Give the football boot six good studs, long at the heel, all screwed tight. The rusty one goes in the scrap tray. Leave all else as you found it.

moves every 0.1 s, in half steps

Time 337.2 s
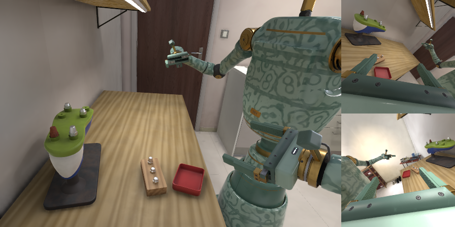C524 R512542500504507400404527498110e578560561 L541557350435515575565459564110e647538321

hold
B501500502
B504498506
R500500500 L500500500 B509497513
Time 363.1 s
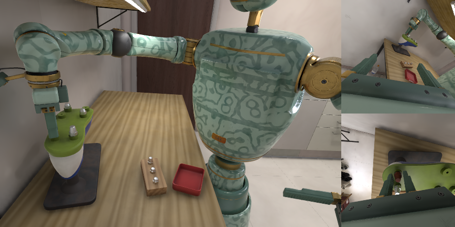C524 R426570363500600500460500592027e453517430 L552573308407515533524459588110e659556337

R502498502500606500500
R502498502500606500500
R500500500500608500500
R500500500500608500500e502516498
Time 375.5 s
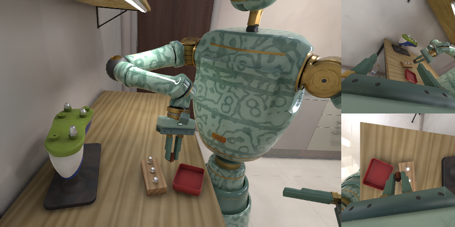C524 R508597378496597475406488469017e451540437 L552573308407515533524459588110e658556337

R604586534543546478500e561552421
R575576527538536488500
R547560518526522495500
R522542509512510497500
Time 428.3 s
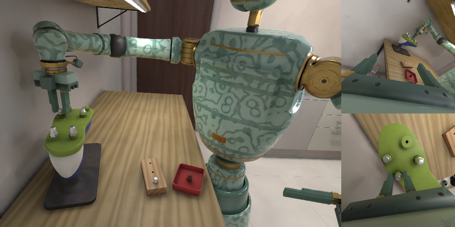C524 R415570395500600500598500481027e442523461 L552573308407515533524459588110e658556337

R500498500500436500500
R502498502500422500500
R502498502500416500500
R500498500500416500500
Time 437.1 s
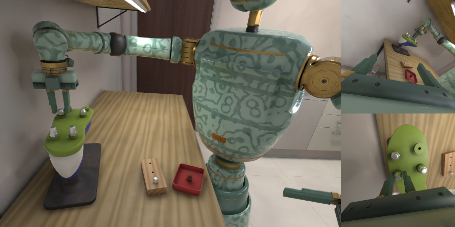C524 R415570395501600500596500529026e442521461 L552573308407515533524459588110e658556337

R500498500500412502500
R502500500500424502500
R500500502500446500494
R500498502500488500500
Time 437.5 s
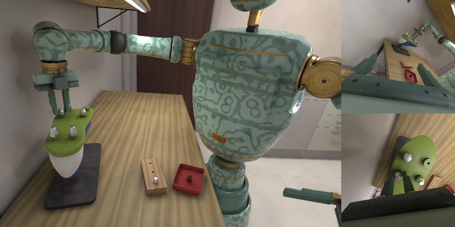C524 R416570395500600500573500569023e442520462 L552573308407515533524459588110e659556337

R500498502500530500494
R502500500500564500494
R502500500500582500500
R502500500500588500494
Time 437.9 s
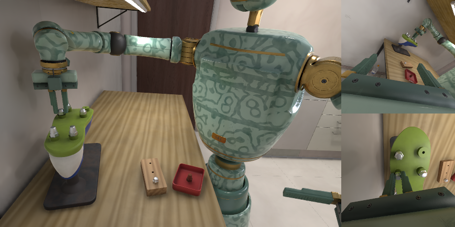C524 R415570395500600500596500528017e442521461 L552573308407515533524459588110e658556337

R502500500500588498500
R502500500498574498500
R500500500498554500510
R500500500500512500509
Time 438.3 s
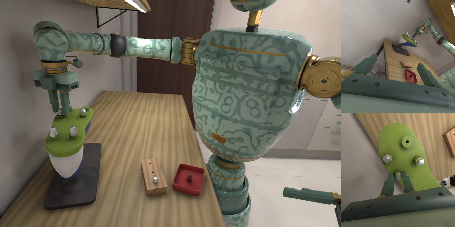C524 R415570395500600500598500481027e442523461 L552573308407515533524459588110e658556337

R500500500500470500500
R500498500500438500500
R502498502500418500500
R500498502500410500500
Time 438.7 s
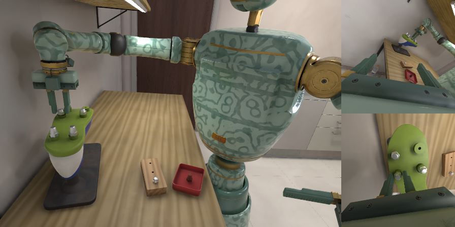C524 R415570395500600500598500521026e442521461 L552573308407515533524459588110e659556337

R500498502500412500500
R500500500500426500500
R500500500500446500494
R502498502500488500500
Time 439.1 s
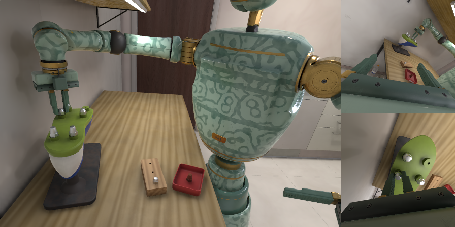C524 R415570395500600500572500569020e442520461 L552573308407515533524459588110e659556337

R500498502500530500494
R500500502500562500500
R502500502500582500494
R502500500500590500500
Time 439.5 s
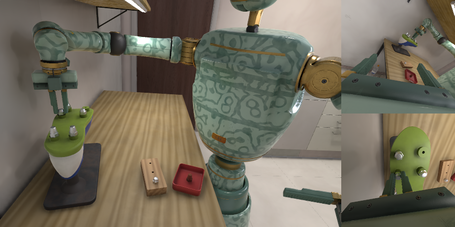C524 R415570395500600500596500528017e442521461 L552573308407515533524459588110e659556337

R502500500500586500500
R502500500500574500500
R500500500500556500510
R500500500498512500509
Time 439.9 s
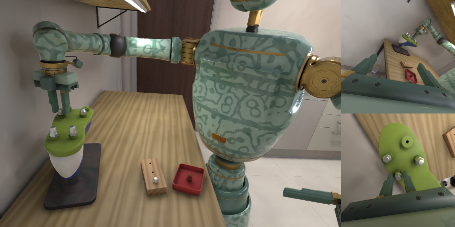C524 R415570395500600501598500481027e442523461 L552573308407515533524459588110e658556337

R500500502498470500500
R500498502500436500500
R502498500502418500500
R502498500502412500500
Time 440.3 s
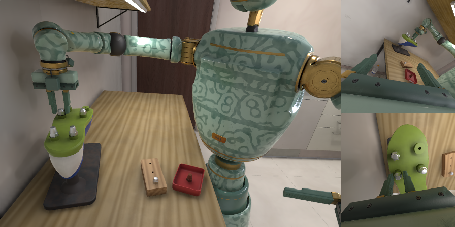C524 R415570395500600500598500521026e442521461 L552573308407515533524459588110e659556337

R500498500500414500500
R500498502500426500500
R500498502500446500494
R500500502500486500500
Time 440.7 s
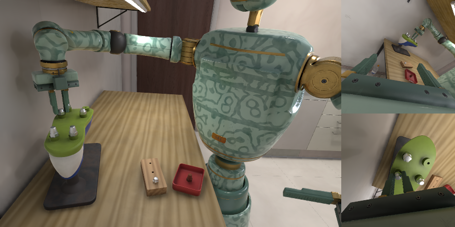C524 R415570395500600500572500569020e442519461 L552573308407515533524459588110e659556337

R500500500500530500494
R500500502500564500500
R502500500500582500494
R502500500498588500500
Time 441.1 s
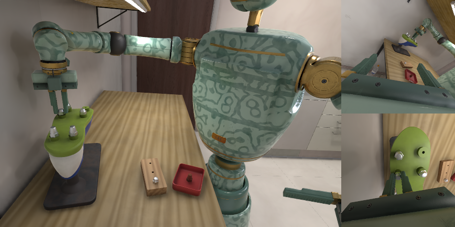C524 R415570395500600500596500528017e442521461 L552573308407515533524459588110e659556337

R502500500498586500500
R502500500500576500500
R500500500500558500500
R500500500500532500500
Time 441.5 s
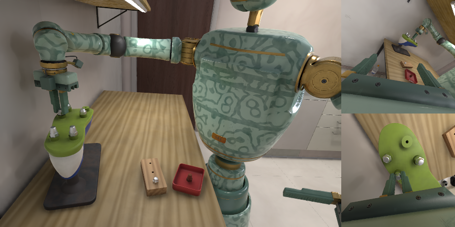C524 R415570395500600500598500479017e442523461 L552573308407515533524459588110e658556337

hold
hold
R500500500500480500510
R502500502500458500509
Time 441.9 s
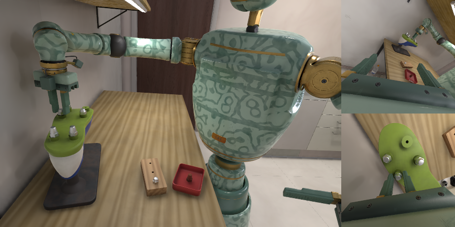C524 R415570395500600501599500486027e442523461 L552573308407515533524459588110e658556337

R502500502500436500500
R500498502500422500500
R500498500500414500500
R500498500500416500500
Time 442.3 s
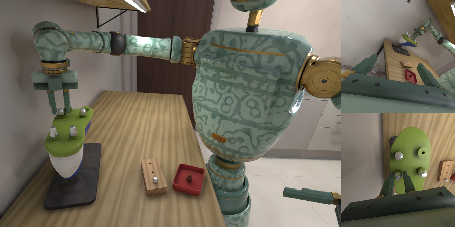C524 R416570395500600500590500543026e442521461 L552573308407515533524459588110e659556337

R500498500500428500500
R500498502500448500494
R500500502500488500500
R500500502500528500494
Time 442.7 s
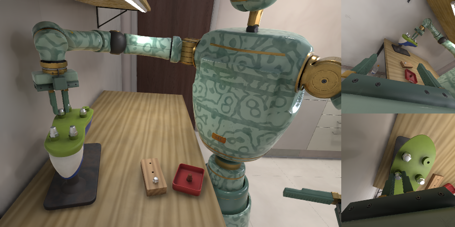C524 R415570395500600500577500563017e442520462 L552573308407515533524459588110e659556337

R502500500500562500500
R502500502500580500494
R502500502500586500500
R502500500500584500500
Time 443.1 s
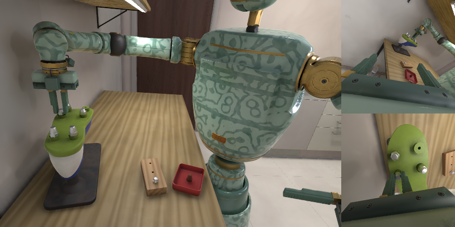C524 R415570395500600500599500511017e442521461 L552573308407515533524459588110e659556337

R502500500498574500500
R502500500498554500510
R502500502500512500509
R500500502500468500500
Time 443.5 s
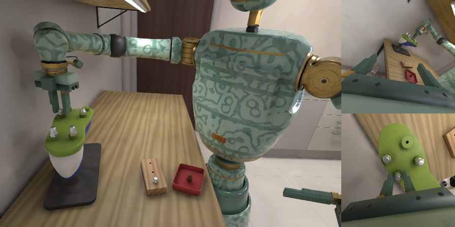C524 R416570395500600500599500486026e442523461 L552573308407515533524459588110e658556337

R500498500500436500500
R500498500500418500500
R500498500500412500500
R500498502500414500500
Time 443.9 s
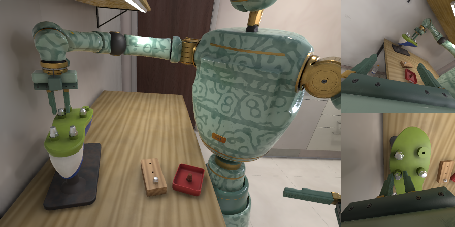C524 R416570395500600500593500537026e442521461 L552573308407515533524459588110e659556337

R500498502500426500500
R500498500500446500494
R500500500500488500500
R502500500500530500494
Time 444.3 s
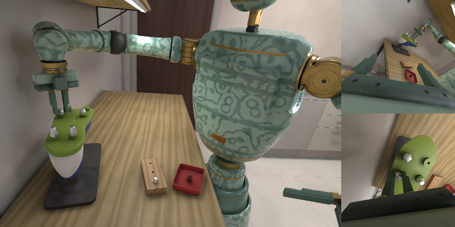C524 R415570395500600500574500568020e442520462 L552573308407515533524459588110e659556337

R502500502500562500500
R502500502500580500494
R502500502500590500500
R502500502500590500500
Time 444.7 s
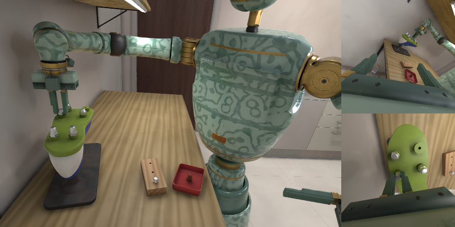C524 R415570395500600500598500520017e442522461 L552573308407515533524459588110e659556337

R502500502500574500500
R502500502498554500510
R502500502498512500509
R502500502500470500500
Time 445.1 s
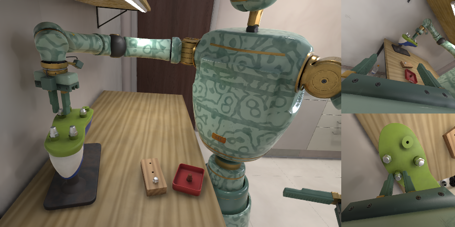C524 R416570395500600500599500487026e442523462 L552573308407515533524459588110e658556337

R500498500500438500500
R500498500502418500500
R500498502502412500500
R500498500500412500500
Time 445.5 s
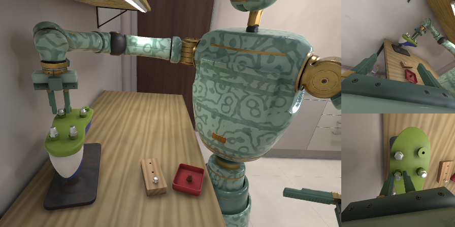C524 R416570395500600500590500544026e442521461 L552573308407515533524459588110e659556337

R500498500500424500500
R498498500500446500494
R500500502500488500500
R502500502500530500494
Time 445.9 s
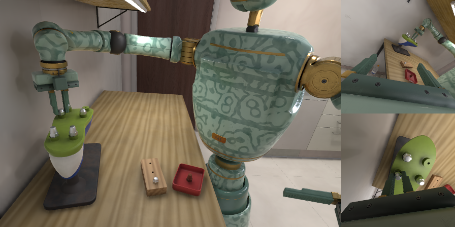C524 R415570395500600500576500565017e442520461 L552573308407515533524459588110e659556337

R502500500500564500500
R502500502500582500494
R502500502500588500500
R502500500498586500500
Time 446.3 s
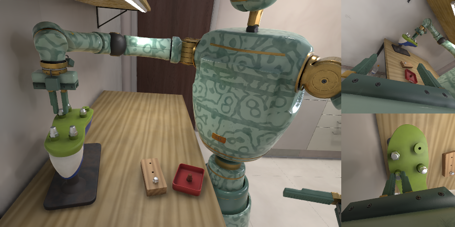C524 R415570395500600500598500520017e442521461 L552573308407515533524459588110e659556337

R502500500498576500500
R502500500500554498510
R502500500500512498509
R500498500498470500500
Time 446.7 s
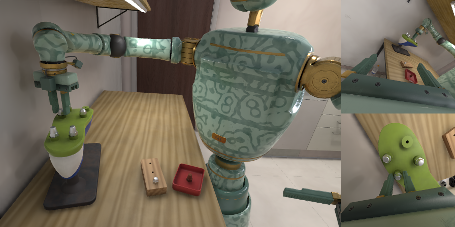C524 R416570395501600500599499487026e442523461 L552573308407515533524459588110e659556337

R500498502498438502500
R500498502500418500500
R500498502502412500500
R500498500500414500500
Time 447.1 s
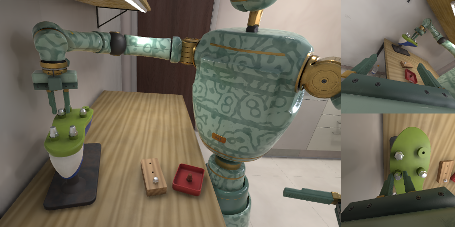C524 R416570395500600500590500544026e442521461 L552573308407515533524459588110e659556337

R500500500500424500500
R500498502500446500494
R500498502500488500500
R502500500500530500494
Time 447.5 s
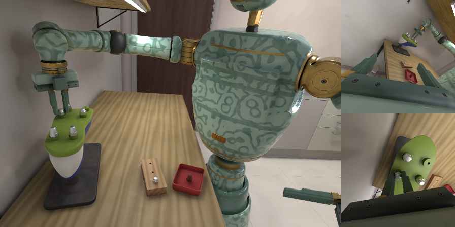C524 R415570395501600500576500565018e442520462 L552573308407515533524459588110e659556337

R502500500500564500500
R502500500500582500494
R502500500500588500500
R502500500500588500500
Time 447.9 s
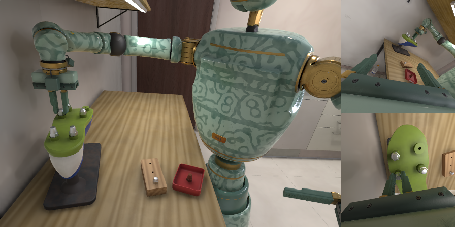C524 R415570395500600500599500512017e442521461 L552573308407515533524459588110e658556337

R502500500498576500500
R502500500498558500500
R502500500500532500500
hold
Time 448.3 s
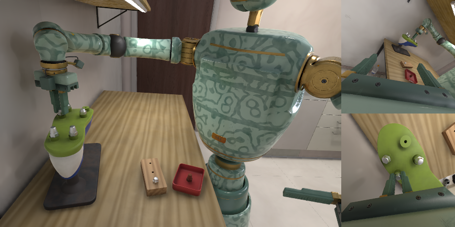C524 R415570395500600500597500477017e442523461 L552573308407515533524459588110e659556337

R500500500500502500500
hold
R500500500500496500510
R502500500500480500509
R502500500500460500500
